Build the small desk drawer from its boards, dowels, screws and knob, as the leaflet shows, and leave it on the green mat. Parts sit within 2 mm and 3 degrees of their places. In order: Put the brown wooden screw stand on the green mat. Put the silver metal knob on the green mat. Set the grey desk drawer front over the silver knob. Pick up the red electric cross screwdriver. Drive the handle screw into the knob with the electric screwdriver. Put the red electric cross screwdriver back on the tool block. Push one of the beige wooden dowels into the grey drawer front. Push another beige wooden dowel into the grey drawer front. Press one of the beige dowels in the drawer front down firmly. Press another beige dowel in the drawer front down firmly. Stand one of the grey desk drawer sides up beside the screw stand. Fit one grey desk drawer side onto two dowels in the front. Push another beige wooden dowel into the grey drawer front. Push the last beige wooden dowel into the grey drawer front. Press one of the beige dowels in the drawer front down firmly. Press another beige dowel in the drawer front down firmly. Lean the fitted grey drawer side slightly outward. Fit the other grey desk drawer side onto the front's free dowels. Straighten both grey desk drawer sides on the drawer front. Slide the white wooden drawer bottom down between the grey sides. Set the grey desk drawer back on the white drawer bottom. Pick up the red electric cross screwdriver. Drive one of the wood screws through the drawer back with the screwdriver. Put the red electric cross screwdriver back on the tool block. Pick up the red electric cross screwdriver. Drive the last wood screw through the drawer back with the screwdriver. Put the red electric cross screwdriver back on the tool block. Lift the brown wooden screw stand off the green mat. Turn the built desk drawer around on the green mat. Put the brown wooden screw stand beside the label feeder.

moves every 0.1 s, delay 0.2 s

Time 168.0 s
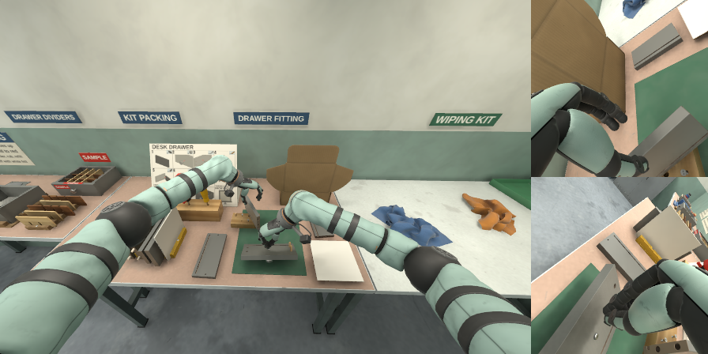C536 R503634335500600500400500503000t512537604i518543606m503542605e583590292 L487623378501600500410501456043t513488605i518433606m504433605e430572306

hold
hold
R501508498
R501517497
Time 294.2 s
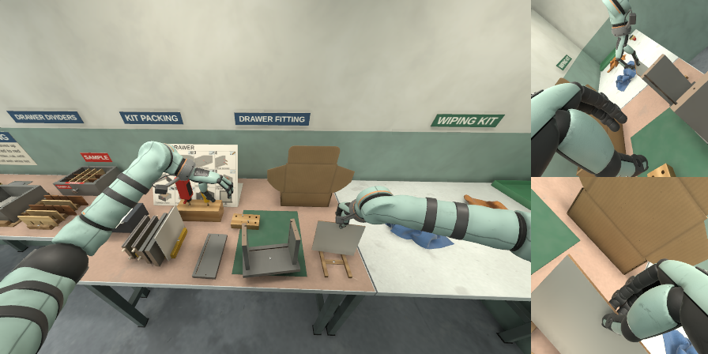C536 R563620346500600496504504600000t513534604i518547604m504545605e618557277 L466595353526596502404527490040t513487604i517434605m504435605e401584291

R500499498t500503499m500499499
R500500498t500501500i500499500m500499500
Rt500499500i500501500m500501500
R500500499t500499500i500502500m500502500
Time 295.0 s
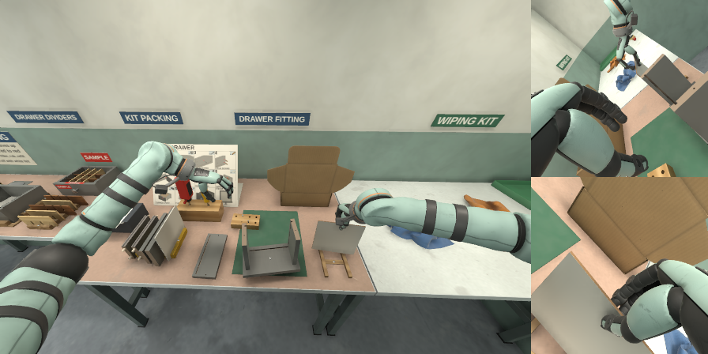C536 R563622345500600497504503600003t513532604i518549604m504547605e619558276 L466595353526596502404527490040t513487604i517434605m504435605e401584291

Rt500497500i500501501
R499500498m500502501
hold
Ri500501500
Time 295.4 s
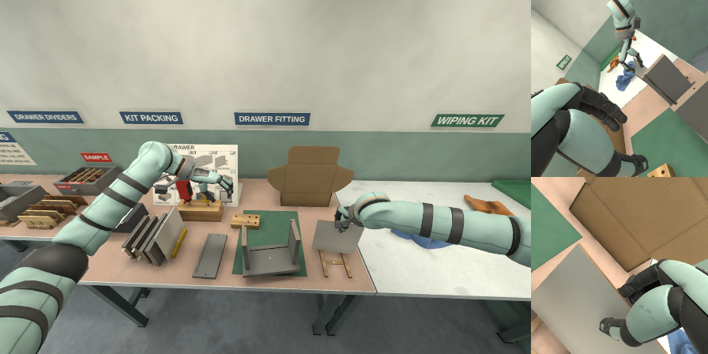C536 R564624345500600497504503600010t513528604i518551605m504551605e618559277 L466595353526596502404527490040t513487604i517434605m504435605e401584291

R500498499
Rt500499501
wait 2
Rt500505500i500496500m500495500
Rt500506500
Rt500506500m500494500
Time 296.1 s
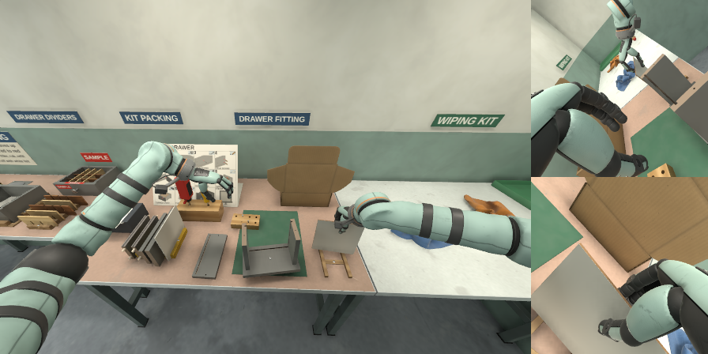C536 R563624345500600497504503600012t512527605i518552605m504551605e618559277 L466595353526596502404527490040t513487604i517434605m504435605e401584291

Rt500506500i500496501m500494500
Rt500505500i500496501
Rt500501500i500494500m500499500
Rt501511496i499493497m500496498
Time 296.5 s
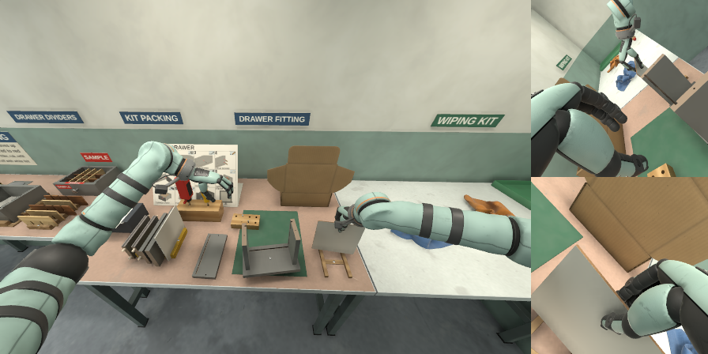C536 R563624345500600497504503600001t513533605i518548606m504545606e618560277 L466595353526596502404527490040t513487604i517434605m504435605e401584291

Rt504528485i498483491m500490494
Rt507541472i498475484m501485491
Rt507542468i497472481m502483489
Rt507541469i496473482
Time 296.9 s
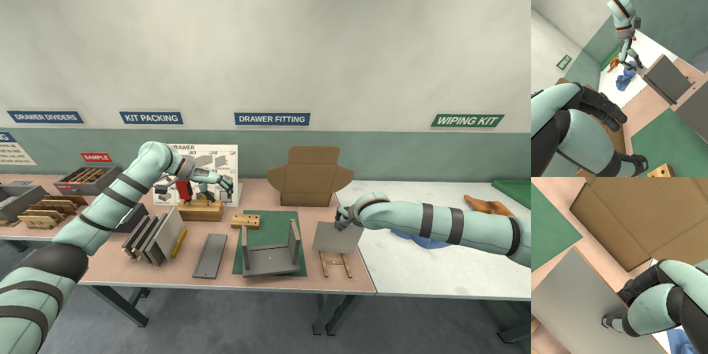C536 R563624345500600497504503600000t513535605i519545605m502544606e618559277 L466595353526596502404527490040t513487604i517434605m504435605e401584291

Rt507540470
hold
hold
R497488500501499500500
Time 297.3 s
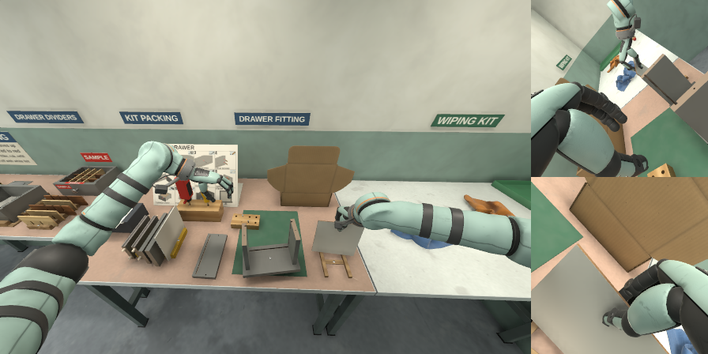C536 R563624345500600497504503600000t513536604i518545605m503544606e618560277 L466595353526596502404527490040t513487604i517434605m504435605e401584291

R492477501503498500500
R480471505507496499500
R468470508510494498500e489493514
R463470509512493498500
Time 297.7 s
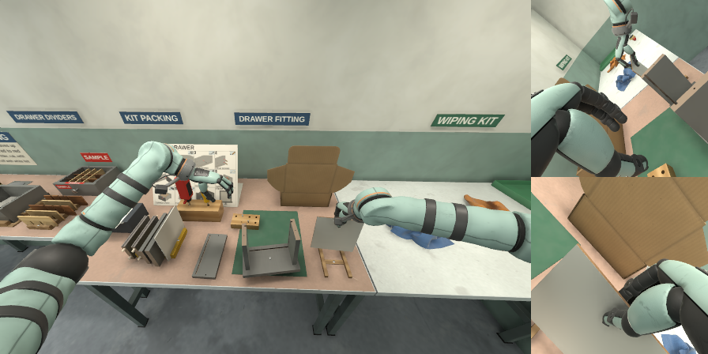C536 R561618346500600500502500600000t513536604i518545605m503544606e618558277 L466595353526596502404527490040t513487604i517434605m504435605e401584291

R462471509513492498500
R462471510513492499500
R462472509513492499500
R463471504512493498500
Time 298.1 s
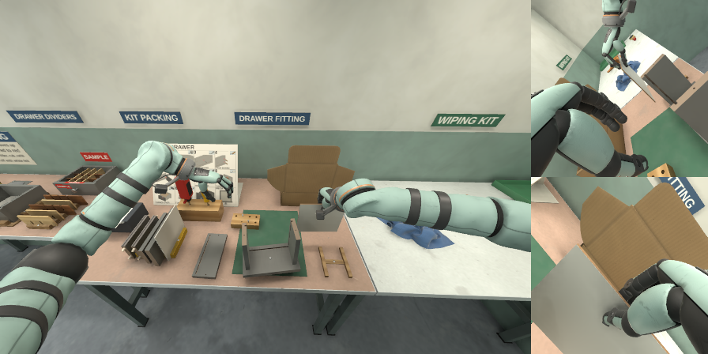C536 R545606351502598518490482598000t513536604i518545605m503544606e613555283 L466595352526596502404527490040t513487604i517434605m504435605e401584291

R463470498510494499500
R464470489506495500500e480489514
R467471481503498500500
R469471476
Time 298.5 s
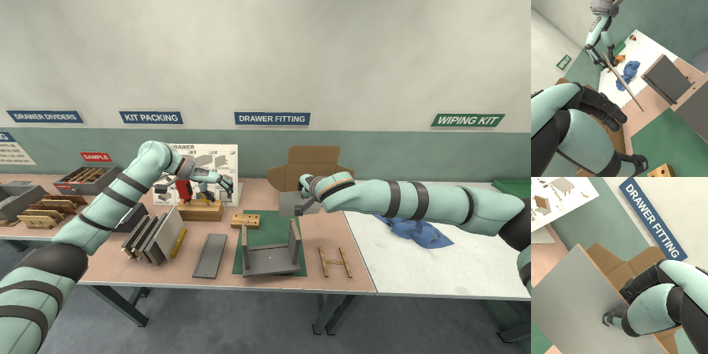C536 R528593353502594534480467592000t513536604i518545605m503544606e604555290 L466595352526596502404527490040t513487604i517434605m504435605e401584291

R470471474
R470471473
R471473473500499500500t506540471m502482489
R473479475
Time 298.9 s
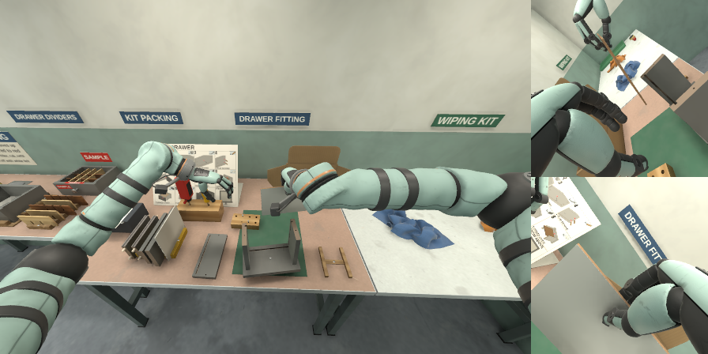C536 R514581343501594535479466592000t513536604i518545605m503544606e595548296 L466595353526596502404527490040t513487604i517434605m504435605e401584291

R477488478
R487500486
R496509495500500500500
R501508499
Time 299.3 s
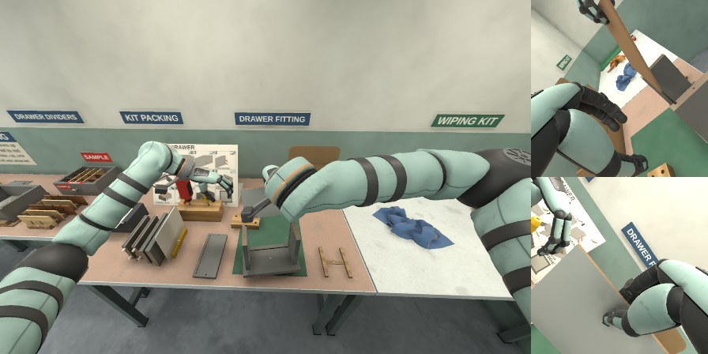C536 R503574334501593536478465591000t513536604i518545605m503544606e584540300 L466595353527596502404527490040t513487604i517434605m504435605e402584291

hold
hold
hold
hold
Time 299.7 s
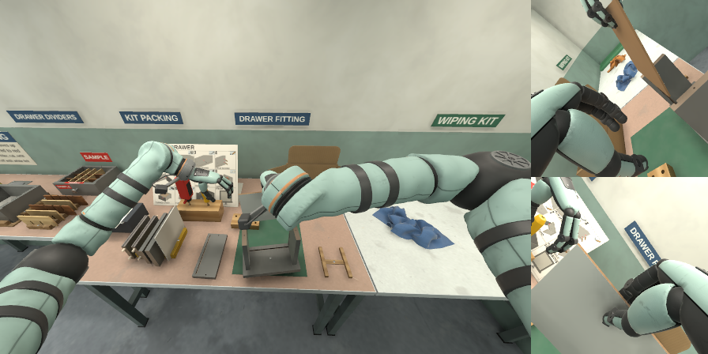C536 R503577333501593535478466591000t513536604i518545605m503544606e582541301 L466595352527596502404527490040t513487604i517434605m504435605e401584291

hold
R501502499501500500500
R502505498
R502507498501501500500
R501506498502501500500
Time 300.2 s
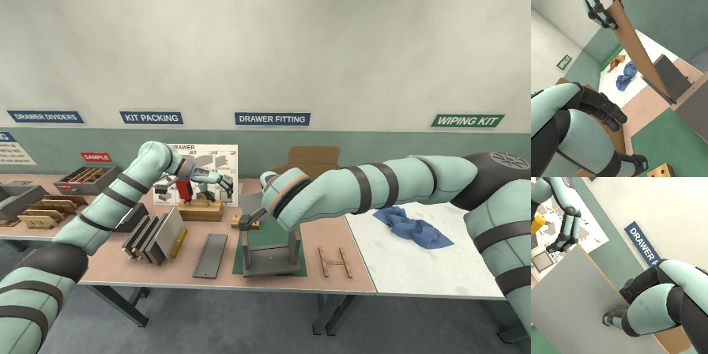C536 R503578333501593536478465591000t513536604i518545605m503544606e582542301 L466595353527596502404527490040t513487604i517434605m504435605e401584291

R501503498t505539471m501482488
hold
hold
hold
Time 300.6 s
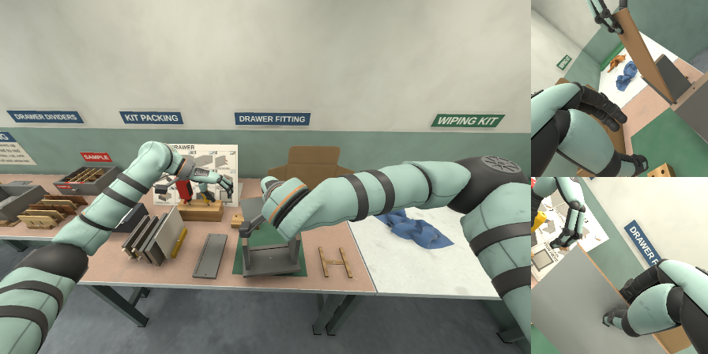C536 R503581333502593538479463591000t513536604i518545605m504544606e582544301 L466595353527596502404527490040t513487604i517434605m504435605e401584291

hold
hold
R501498499
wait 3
R501498498501501500500
hold
R500499499500501501500
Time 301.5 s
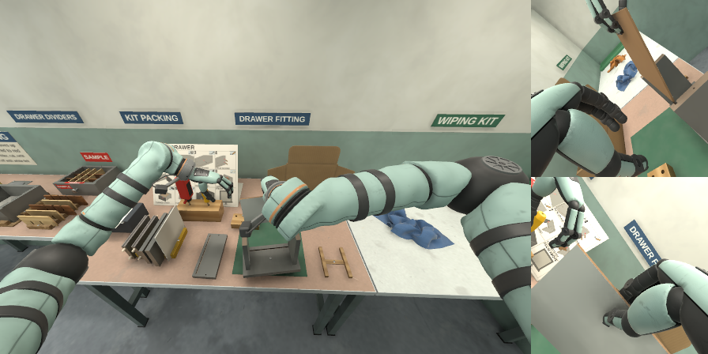C536 R503581333502593538479463591000t513536604i518545605m504544606e582544301 L466595353527596502404527490040t513487604i517434605m504435605e401584291

hold
R501498498500500500500
R501498498
hold
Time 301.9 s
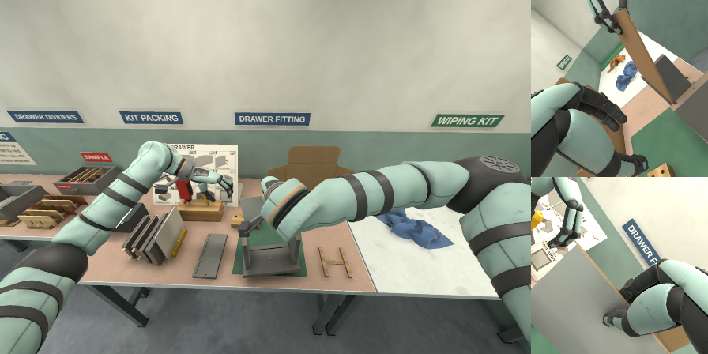C536 R503581333502592538481463591000t513536604i518545605m504544606e582544301 L466595353527596502404527490040t513487604i517434605m504435605e401584291

R501500499
R501502499
R501502498
hold
R500500498
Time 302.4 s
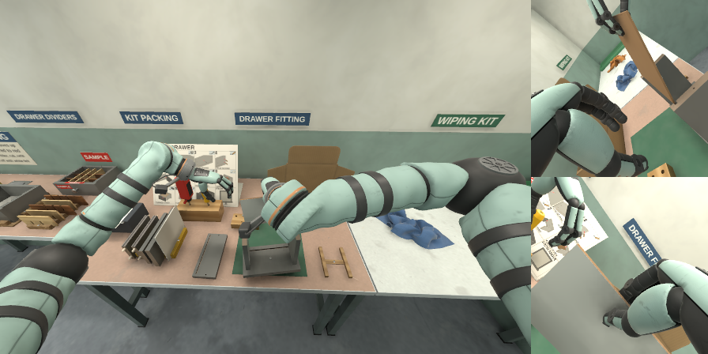C536 R503582333502592538480463591000t513536604i518545605m504544606e582544301 L466595353527596502404527490040t513487604i517434605m504435605e401584291

R500500498t505539472m501481487
R500499498
R499499498
R501499498500500501500
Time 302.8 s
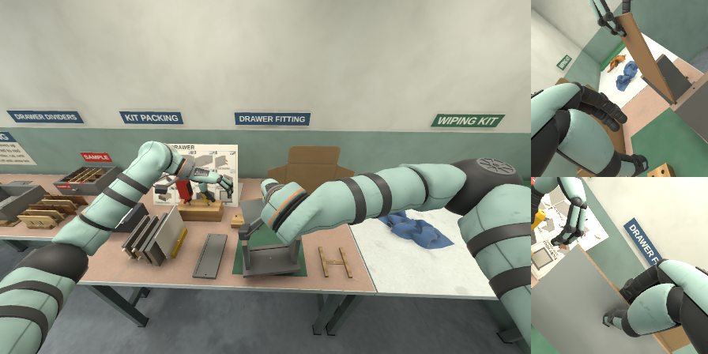C536 R503582333502592538480463591000t513536604i518545605m504544606e582545301 L466595353527596502404527490040t513487604i517434605m504435605e401584291

R503499498500500502500
R503500498
R503500498500501502500
R502499497
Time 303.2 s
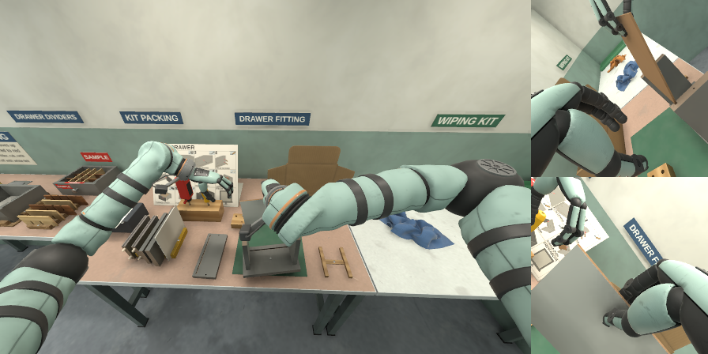C536 R503583333501592538481463591000t513536604i518545605m503544606e582545301 L466595353527596502404527490040t513487604i517434605m504435605e401584291

R501499498499501500500
R500498504495500499500
R500497510491500499500
R500497512489500499500
